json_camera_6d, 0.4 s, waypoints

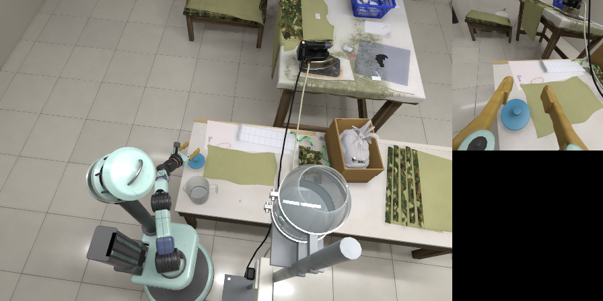R -175 -12 1463, 49 -47 74, 84 49 -24, 52. Camera 1486, 1 -46 -89
{"arm": {"position": [-0.175, -0.012, 1.463], "rotation": [0.247, -0.735, -0.631, 0.838, 0.489, -0.242], "gripper": 0.052}}

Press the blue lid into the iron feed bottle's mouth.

{"arm": {"position": [-0.175, 0.022, 1.531], "rotation": [0.246, -0.736, -0.631, 0.838, 0.489, -0.243], "gripper": 0.052}}
